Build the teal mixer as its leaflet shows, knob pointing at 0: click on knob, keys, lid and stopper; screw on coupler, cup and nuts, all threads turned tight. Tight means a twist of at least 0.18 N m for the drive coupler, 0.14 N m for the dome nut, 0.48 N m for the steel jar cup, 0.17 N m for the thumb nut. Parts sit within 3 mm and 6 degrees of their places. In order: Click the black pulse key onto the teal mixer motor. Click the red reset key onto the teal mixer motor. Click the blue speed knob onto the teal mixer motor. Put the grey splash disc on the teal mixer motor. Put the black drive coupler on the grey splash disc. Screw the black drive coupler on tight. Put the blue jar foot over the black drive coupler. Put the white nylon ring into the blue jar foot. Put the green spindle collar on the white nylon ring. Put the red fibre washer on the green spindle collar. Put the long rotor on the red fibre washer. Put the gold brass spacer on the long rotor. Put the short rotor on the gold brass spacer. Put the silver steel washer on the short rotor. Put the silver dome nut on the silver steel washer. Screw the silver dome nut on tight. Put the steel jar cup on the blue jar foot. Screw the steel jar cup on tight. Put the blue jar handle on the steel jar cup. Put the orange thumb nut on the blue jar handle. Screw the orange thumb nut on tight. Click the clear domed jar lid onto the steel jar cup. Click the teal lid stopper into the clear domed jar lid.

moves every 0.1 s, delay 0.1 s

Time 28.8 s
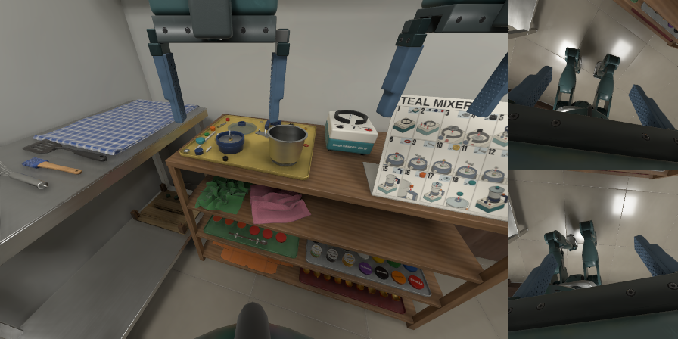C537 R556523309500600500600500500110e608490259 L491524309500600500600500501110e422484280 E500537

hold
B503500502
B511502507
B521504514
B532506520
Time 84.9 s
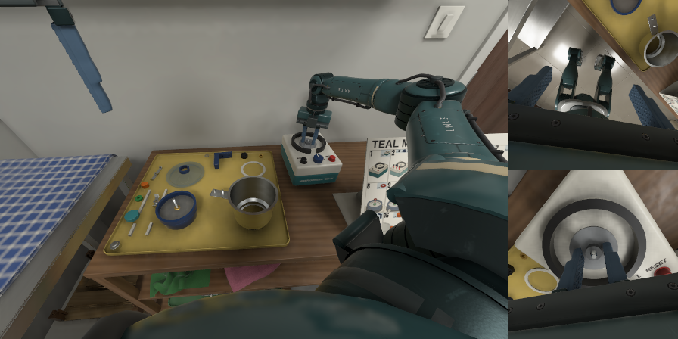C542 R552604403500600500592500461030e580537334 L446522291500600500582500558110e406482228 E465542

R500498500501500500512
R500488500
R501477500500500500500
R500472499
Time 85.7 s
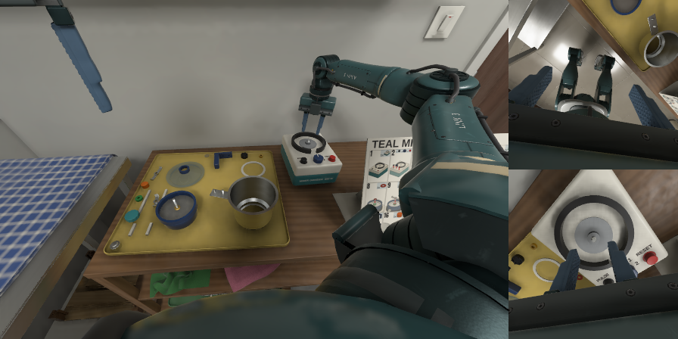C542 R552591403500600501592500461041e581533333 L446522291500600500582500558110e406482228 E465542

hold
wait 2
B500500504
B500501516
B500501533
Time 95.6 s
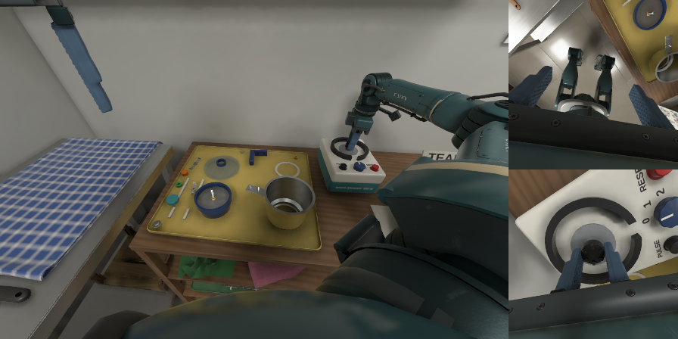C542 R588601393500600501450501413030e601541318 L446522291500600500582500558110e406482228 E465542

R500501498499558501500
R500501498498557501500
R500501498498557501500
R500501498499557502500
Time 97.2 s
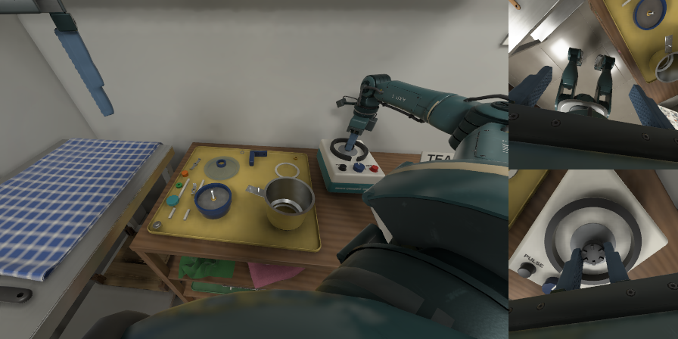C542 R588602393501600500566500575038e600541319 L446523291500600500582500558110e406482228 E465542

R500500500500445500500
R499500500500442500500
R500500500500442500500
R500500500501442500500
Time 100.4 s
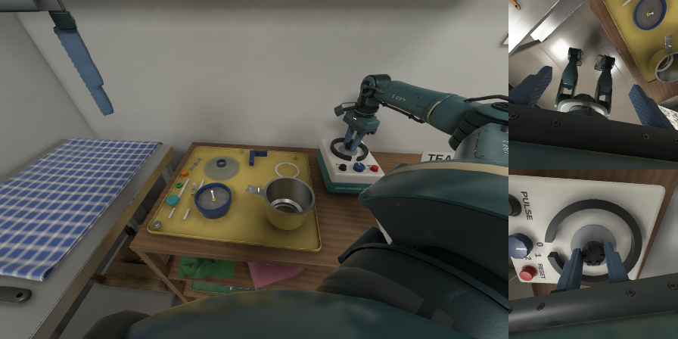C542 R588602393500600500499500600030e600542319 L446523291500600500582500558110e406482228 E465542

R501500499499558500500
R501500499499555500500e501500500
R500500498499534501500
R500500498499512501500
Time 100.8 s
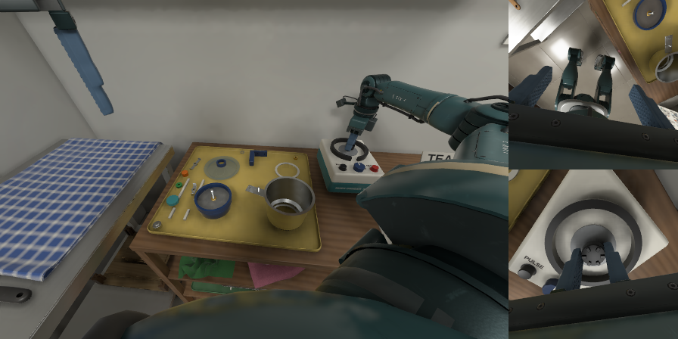C542 R588602393500600500572499570030e600542318 L446523291500600500582500558110e406482228 E465542

hold
hold
R500500500500500500500
hold
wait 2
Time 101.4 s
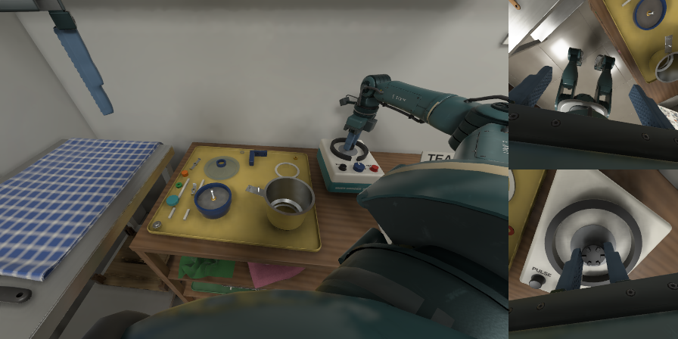C542 R588602393500600501575499566030e600542319 L446523291500600500582500558110e406482228 E465542

R500500499499475500510
R500500498499452500508
R500500498500444500500
R500500500500442500500
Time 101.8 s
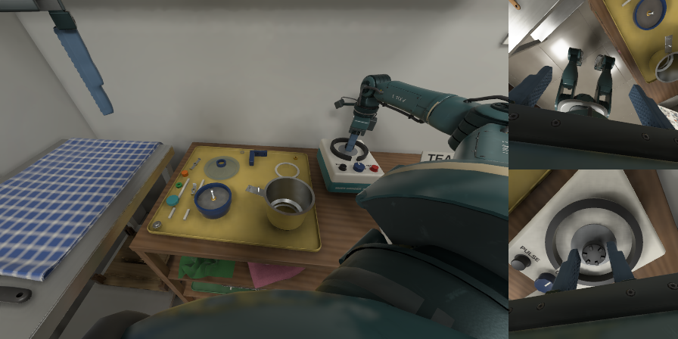C542 R588602393500600500538500593038e600542319 L446523291500600500582500558110e406482228 E465542

R500500500500442500500
R500500500500442500500
R501500500501441500500
R500500500501441500500
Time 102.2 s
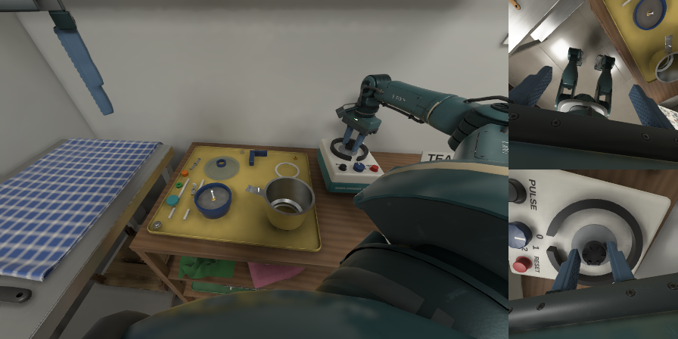C542 R588602393500600499452500588038e600542319 L446523291500600500582500558110e406482228 E465542

R500500500501442500500
R500500500500442499500
R500500500500442499500
R500500500500442500500
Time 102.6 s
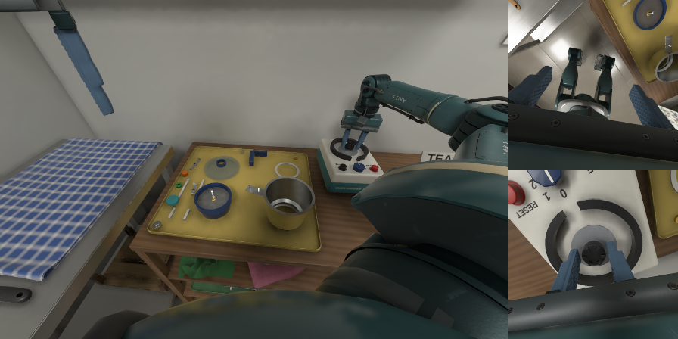C542 R588602393501600500400501507038e600542319 L446523291500600500582500558110e406482228 E465542

R500500500501442500500
R500500500501442500500
R500500500500441500500
R500500500500441500500
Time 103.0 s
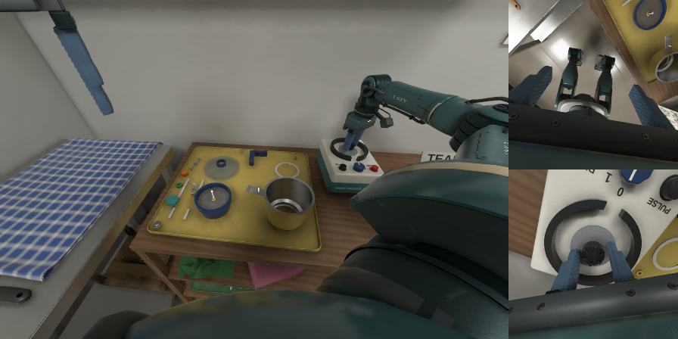C542 R588602393500600500432500427038e601542318 L446523291500600500582500558110e406482228 E465542

R499500501500442500500
R500500500500447500484
R500500500500486500500
R500500500500532500500
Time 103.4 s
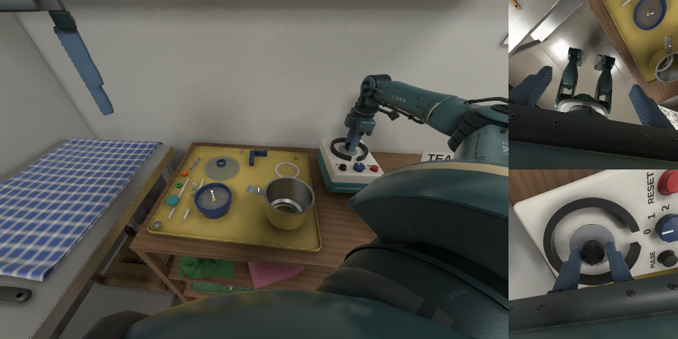C542 R588602393500600500491500400032e600542318 L446523291500600500582500558110e406482228 E465542

R500500499500554500500
R500500499499559500500
R500500499499559500500
R500500499500559500490
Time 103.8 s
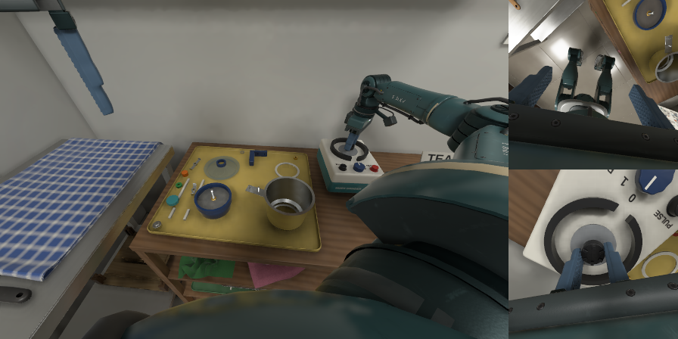C542 R588602393500600500417501445030e600543318 L446523291500600500582500558110e406482228 E465542

R500500499500559501500
R500500498499559501500e501497501
R500500498499559501500
R499500498499559501500
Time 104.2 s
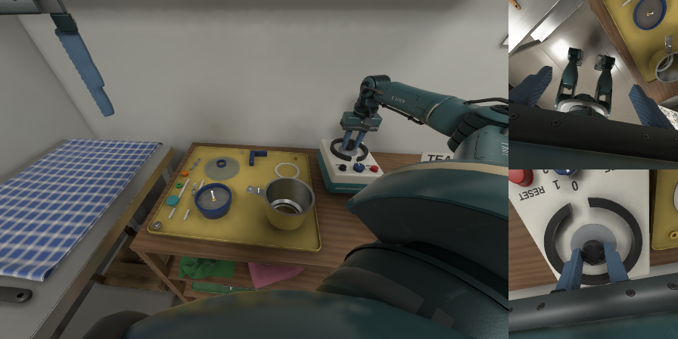C542 R588603393501600500402501519030e600543318 L446523291500600500582500558110e406482228 E465542

R499500498499559501500
R499500498499559501500
R499500499500558501500
R499500499500558501500
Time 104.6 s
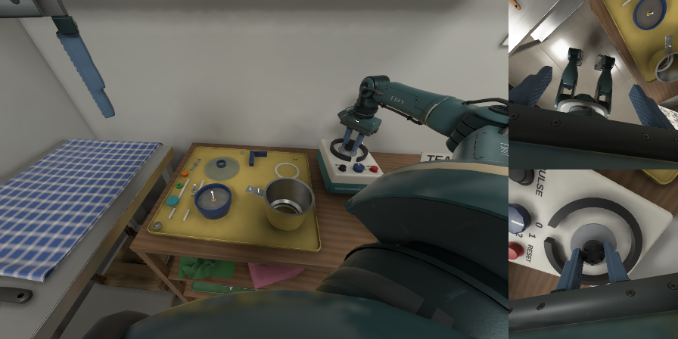C542 R588603393501600500454501589030e600543319 L446523291500600500582500558110e406482228 E465542

R499500499500559501500
R499500499500559501500
R499500499500559501500
R499500499500553501510
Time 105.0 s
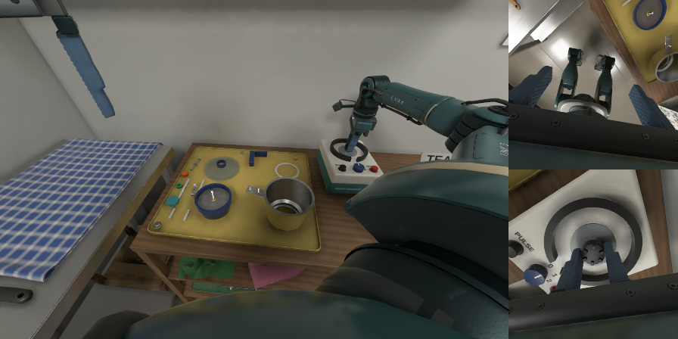C542 R588603393501600499539500592030e600543319 L446523291500600500582500558110e406482228 E465542

R499500499500514501508
R499500499500469501500
R500500500501447500500
R500500501501442500500
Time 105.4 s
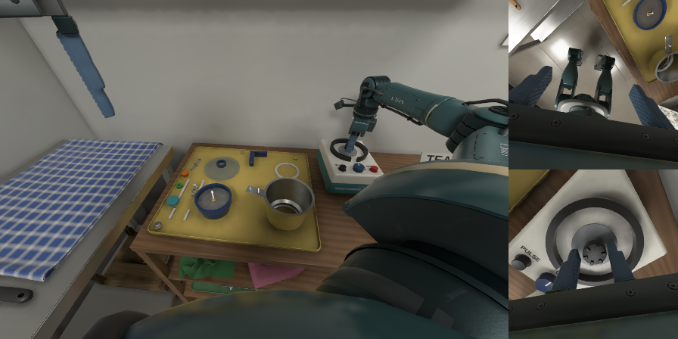C542 R588603393500600499538501593038e600543319 L446523291500600500582500558110e406482228 E465542

R500500500500441500500
R500500500500442500500
R500500500501442500500
R500500500501442500500
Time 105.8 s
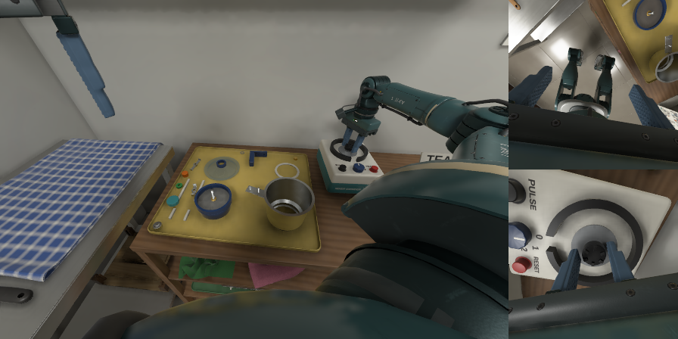C542 R588603393500600500452500588038e600543319 L446523291500600500582500558110e406482228 E465542

R500500500500442499500
R500500500500441499500
R500500500500441500500
R501500500501442500500
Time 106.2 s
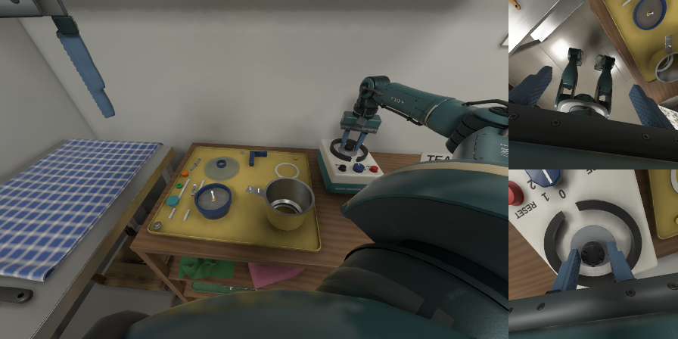C542 R588603393500600500402500517038e600543319 L446523291500600500582500558110e406482228 E465542

R500500500501442500500e501496500 Le500501500
R500500500500442500500
R500499501500440500500
R500500500500441500500
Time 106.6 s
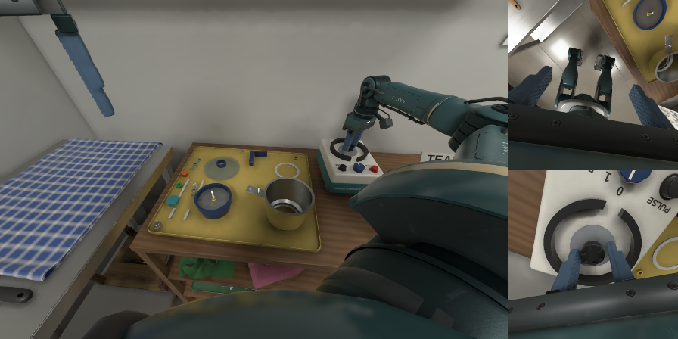C542 R588603393500600500424500435038e601542318 L446523291500600500582500558110e406482228 E465542

R500500500500441500500
R500500500501447500485
R500501500500486500500
R500500500500532500500
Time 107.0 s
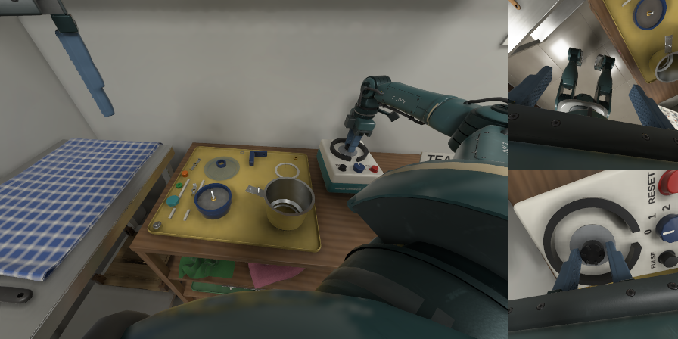C542 R588603393500600501491501400032e601542318 L446523291500600500582500558110e406482228 E465542

R500500499499554500500
R500500499499559500500
R500500499499559500500
R500500499499559500490
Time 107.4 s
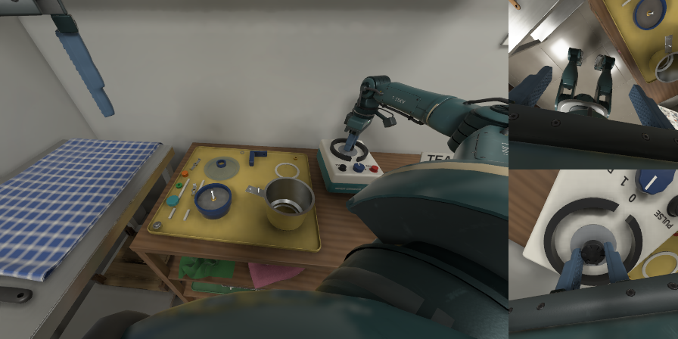C542 R588603393500600500423500436031e600543318 L446523291500600500582500558110e406482228 E465542

R500500499499559501500
R500500499499558501500
R500500499499558501500
R500500499499558501500
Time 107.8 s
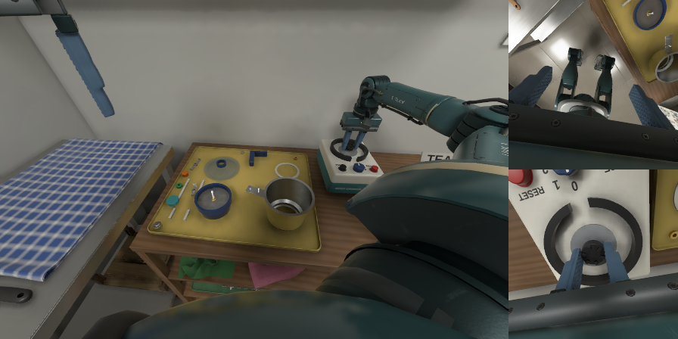C542 R588603393501600500402501519030e600543319 L446523291500600500582500558110e406482228 E465542

R499500499500559501500
R499500499500559501500
R499500499500558501500
R499500499500558501500
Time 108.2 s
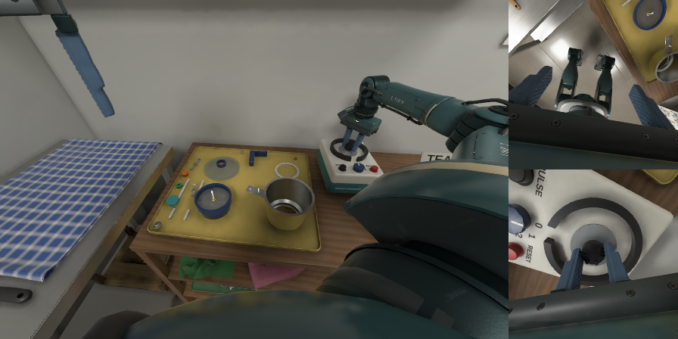C542 R588603393501600500454501589030e600543319 L446523291500600500582500558110e406482228 E465542

R499500499500558501500
R499500499500558501500
R499500499500559501500
R499500499500556501500
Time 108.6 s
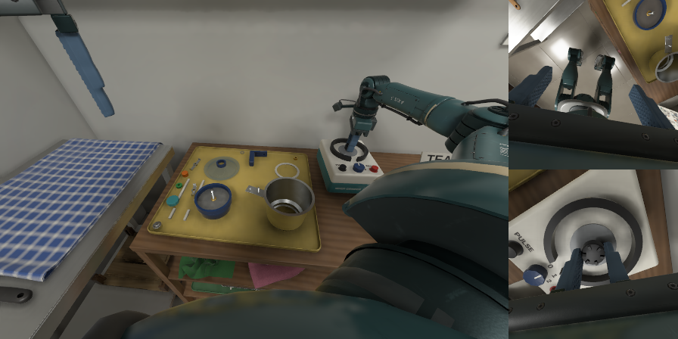C542 R588603393501600499539500592030e600543319 L446523291500600500582500558110e406482228 E465542

R499500499500536501500
R499500499500513501500
hold
hold
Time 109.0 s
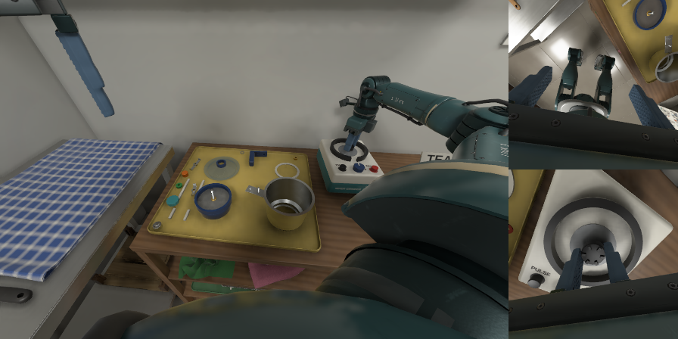C542 R588603393500600500575500566030e600543319 L446523291500600500582500558110e406482228 E465542

R500500500500500500500
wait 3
R500500500500475500510
R499500499500450500508
R499500499500442500500
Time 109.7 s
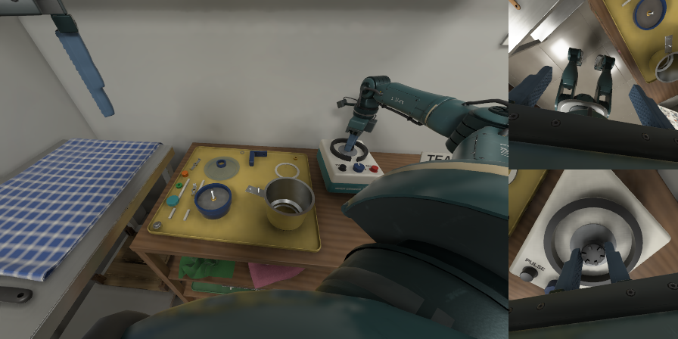C542 R588603393500600500555500583037e600543319 L446523291500600500582500558110e406482228 E465542

R500500500500442500500
R501500501500442500500
R500500500500441500500
R500500500501441500500
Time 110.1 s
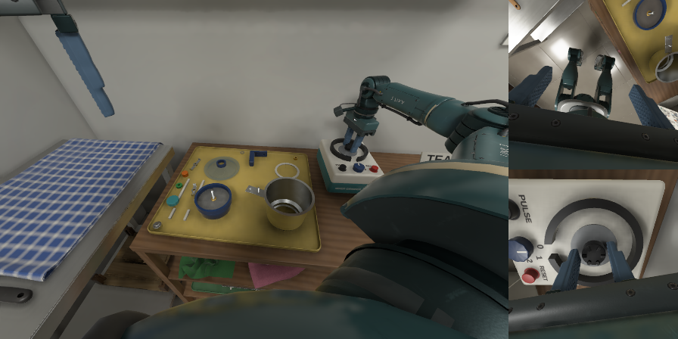C542 R588603393500600499471501596038e600544319 L446523291500600500582500558110e406482228 E465542

R500500500501442500500
R500500500500442500500
R500500500500442499500
R500500500501442499500
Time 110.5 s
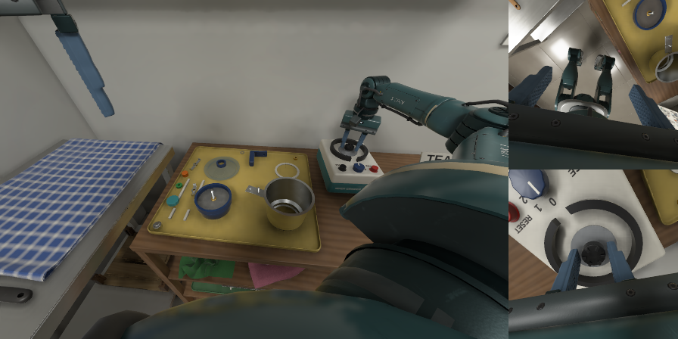C542 R588603393501600500404501527038e600544319 L446523291500600500582500558110e406482228 E465542

R500500500501442500500
R500500500500441500500
R500500501500441500500
R500500500500442500500
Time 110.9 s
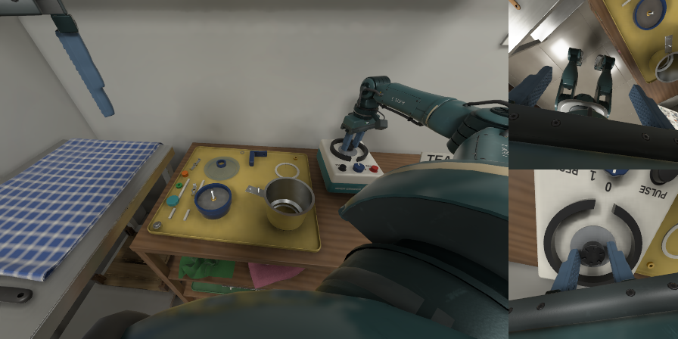C542 R588603393500600500413500451038e601544318 L446523291500600500582500558110e406482228 E465542

R500500500500450500484
R500500500500491500500
R500500500500535500500
R500500499500555500500
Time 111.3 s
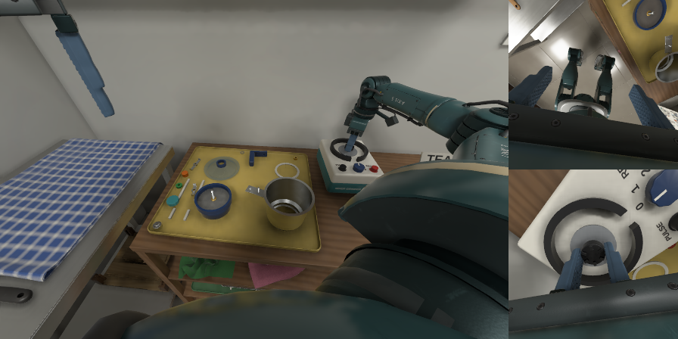C542 R588603393500600501429501429031e600544318 L446523291500600500582500558110e406482228 E465542

R500500499499559500500
R500500499499559501500
R500500499500559501500
R500500499500559501500
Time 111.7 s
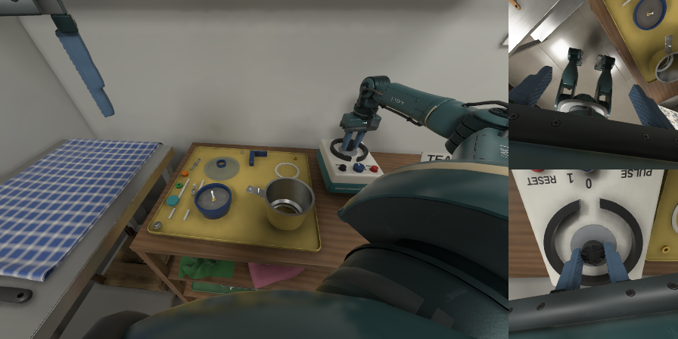C542 R588604393501600500401501511031e600544318 L446523291500600500582500558110e406482228 E465542

R500500499499559501500
R499500499499558501500
R499500499500558501500
R499500499500559501500
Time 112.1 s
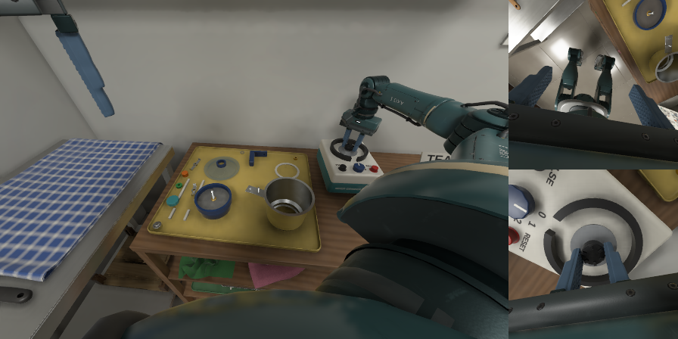C542 R588604393501600500437501577031e600544319 L446523291500600500582500558110e406482228 E465542

R500500499500559501500
R499500499500558501500e501496499
R499500499500558501500
R500500499500559501500
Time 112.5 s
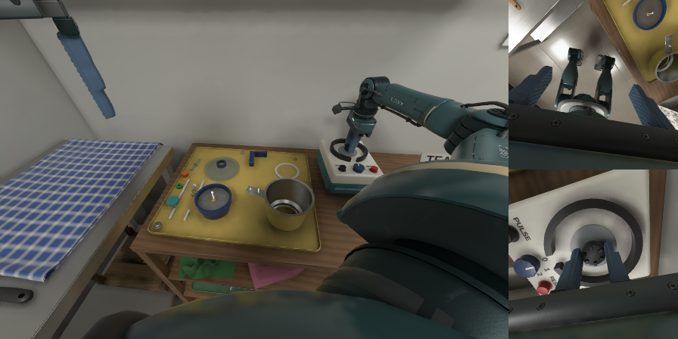C542 R588605393500600500519500598031e600545319 L446524291500600500582500558110e406483228 E465542

R501500499499556500500
R501500498499536500500
R499500499500514500500
hold
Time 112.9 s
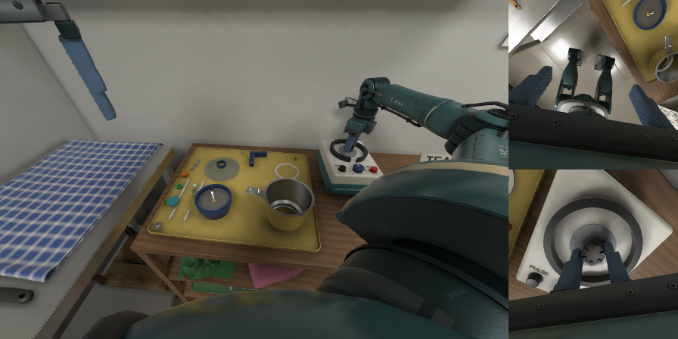C542 R588605393500600500574500567031e600544318 L446524291500600500582500558110e406483228 E465542

hold
R499501499
R499502499500500501510
R499502499500500500509
R500501500500500500500
